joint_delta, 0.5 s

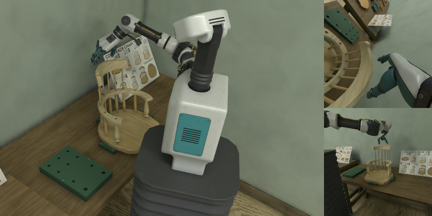R joints 18 74 83 99 -72 -75, 463 -566 389, 33 -18 -92, 51 86 2, 96, tips 15 -12 123, 24 105 124, 6 106 125, -10 40 66, -21 39 59. Torso joints 436. Base. Camera 20 885 1244, 7 -80 -60, -98 -17 12

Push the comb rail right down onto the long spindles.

R538487460533424419500t500500501i500501499m500499501r500500499l500500500 B500500500
